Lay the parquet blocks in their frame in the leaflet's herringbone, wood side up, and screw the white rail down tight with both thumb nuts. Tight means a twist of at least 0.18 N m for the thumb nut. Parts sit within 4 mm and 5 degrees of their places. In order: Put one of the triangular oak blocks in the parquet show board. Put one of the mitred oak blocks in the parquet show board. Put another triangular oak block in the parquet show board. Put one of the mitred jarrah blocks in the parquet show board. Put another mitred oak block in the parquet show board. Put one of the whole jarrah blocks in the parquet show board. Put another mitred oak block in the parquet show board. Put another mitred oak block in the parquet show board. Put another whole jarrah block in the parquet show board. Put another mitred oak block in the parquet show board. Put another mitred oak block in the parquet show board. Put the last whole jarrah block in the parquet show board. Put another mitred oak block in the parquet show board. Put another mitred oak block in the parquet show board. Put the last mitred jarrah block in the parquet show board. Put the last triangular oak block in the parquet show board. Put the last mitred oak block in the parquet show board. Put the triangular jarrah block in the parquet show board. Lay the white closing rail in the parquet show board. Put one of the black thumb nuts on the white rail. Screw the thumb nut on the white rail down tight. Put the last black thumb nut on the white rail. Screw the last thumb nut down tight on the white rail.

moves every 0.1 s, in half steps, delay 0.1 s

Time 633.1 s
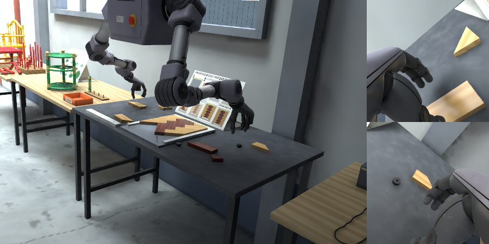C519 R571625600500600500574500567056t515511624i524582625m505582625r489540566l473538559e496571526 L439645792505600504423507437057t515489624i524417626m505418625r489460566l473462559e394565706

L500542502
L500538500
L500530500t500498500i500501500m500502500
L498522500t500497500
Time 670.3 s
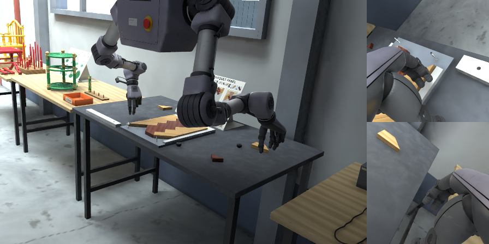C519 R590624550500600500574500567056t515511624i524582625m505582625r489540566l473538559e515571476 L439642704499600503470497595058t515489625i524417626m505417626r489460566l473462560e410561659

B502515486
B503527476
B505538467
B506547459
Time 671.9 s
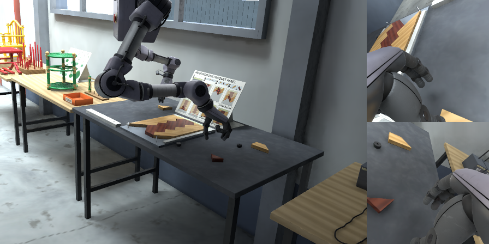C519 R541625573500600500597500523056t515511624i524582625m505582625r489540566l473538559e439571545 L483641781500600503520497598058t515490625i524417626m505417626r489460566l473462560e436561757

B501508492
hold
hold
hold
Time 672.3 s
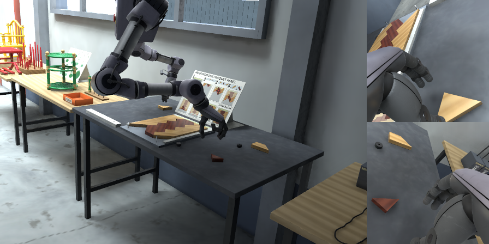C519 R539624574500600500598500521056t515511624i524582625m505582625r489540566l473538559e437571548 L486642783500600503522497598058t515489625i524417626m505417626r489460566l473462560e438561759

hold
hold
hold
L497508504
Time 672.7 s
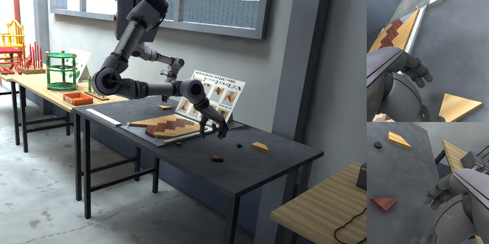C519 R539624574500600500598500521056t515511624i524582625m505582625r489540566l473538559e437571548 L485642783500600503522497598058t515489625i524417626m505417626r489460566l473462560e438561759

L491516509
L489522509
L491526509
L493534507500498500500
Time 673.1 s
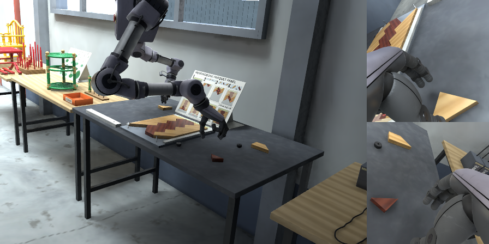C519 R539624574500600500598500521056t515511624i524582625m505582625r489540566l473538559e437571548 L484645785501600503522497598058t515489625i524417626m505417626r489460566l473462560e440563757

L497538504
L498536502
L500530500t500499500i500501500m500502500
L500522500
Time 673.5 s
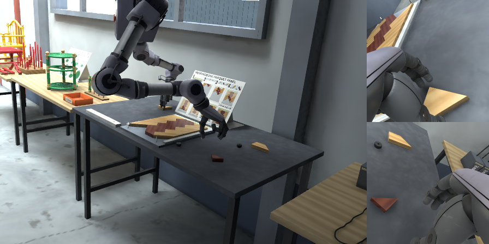C519 R539624574500600500598500521056t515511624i524582625m505582625r489540566l473538559e437572548 L483653786501600503521497598058t515489625i524417626m505417626r489460566l473462560e447566754

L500514500t500493500i500503500m500504499r500500499l500500499
Lt500498500r500501500l500501500
L500502500t500496500i500505500m500505500r500500501l500501500
Lt500496500i499507500m500505501r500500501l500500501
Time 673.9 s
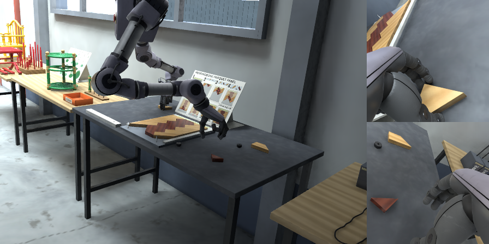C519 R539624574500600500598500521056t515511624i524582625m505582625r489540566l473538559e437571548 L483655786500600503521497598051t515486625i524419626m505421625r489460566l473463559e449567753

Lm500505501l500499500
Lt500496500i499506500m500506500
Lt500496500
Lt500496499m500502499r500500499
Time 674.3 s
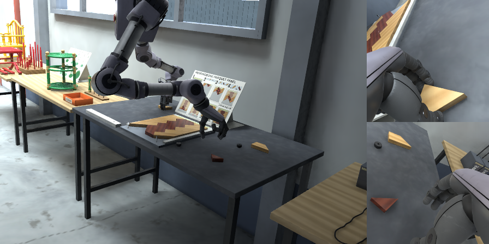C519 R539624574500600500598500521056t515511624i524582625m505582625r489540566l473538559e437571548 L483656786500600503521497598041t515482625i523427626m505427626r489460566l473462560e449567753

Lt501488498i500505499m500505498r500500497l500500498
Lt501481496i499508498m500508497
L500498500t501481496i499509498m500509497r500500497l500500497
L500490502t501480496i499511498m500510497r500500497
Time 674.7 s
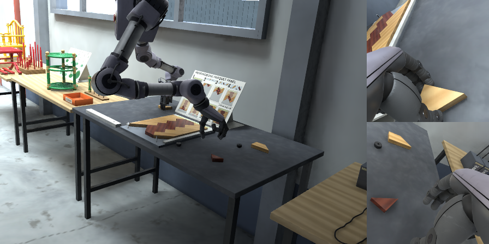C519 R539624574500600500598500521056t515511624i524582625m505582625r489540566l473538559e437571548 L483656786500600503521497598038t515480624i523428626m505428625r489460564l473462558e449567753

L500478502t502481496r500500497l500500498
L498462502r500500497l500500498
L501450494r500499497l500500498
L508458471500498500500
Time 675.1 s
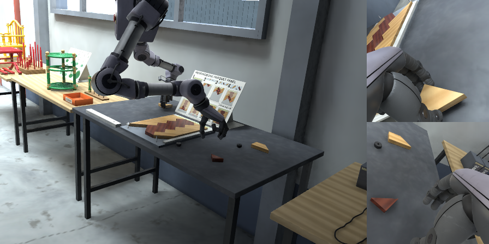C519 R539624574500600500598500521056t515511624i524582625m505582625r489540566l473538559e437571548 L483649786500600504521496598037t515480624i523428626m505428625r489460560l473462555e441563757

L517472443500496500500r500499498l500499498
L527478412500494498500
L535478395498492498500r500499498l500499498
L537480384498492500500
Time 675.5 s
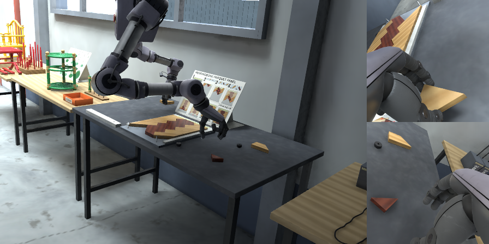C519 R539624574500600500598500521056t515511624i524582625m505582625r489540566l473538559e437571548 L488643772501600505518495598037t515480624i523428626m505428625r488459557l473461553e431562756

L537484384498492500500
L539488382498492498500r500499499l500499499
L539494382498492498500
L537500382498492500500
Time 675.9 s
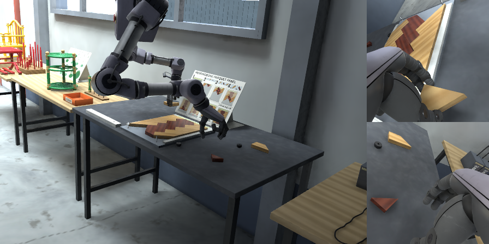C519 R539625574500600500598500521056t515511624i524582625m505582625r489540566l473538559e437572548 L495640747501600504512496599037t515480624i523428626m505428625r488457556l472460551e428571745

L537504386498492500500
L535506397500492500500
L530508409500494500500
L521508433500496500500
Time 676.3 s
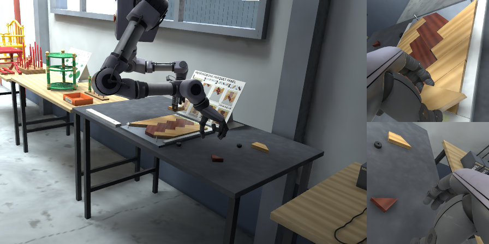C519 R539624574500600500598500521056t515511624i524582625m505582625r489540566l473538559e437572548 L503641724500600504507496600037t515480624i523428626m505428625r488457555l472460551e432583722

L513506458500496500500
L506504481
hold
L500500500
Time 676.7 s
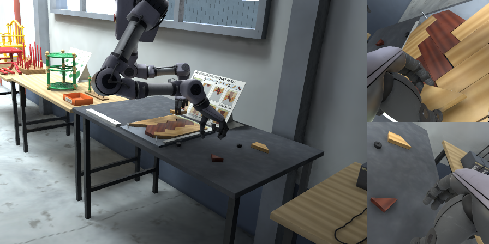C519 R539624574500600500598500521056t515511624i524582625m505582625r489540566l473538559e437571548 L505642716500600504504496600037t515480624i523428626m505428625r488457555l472460551e434586715

hold
B500499500
B498494500
B493486500
B488476500
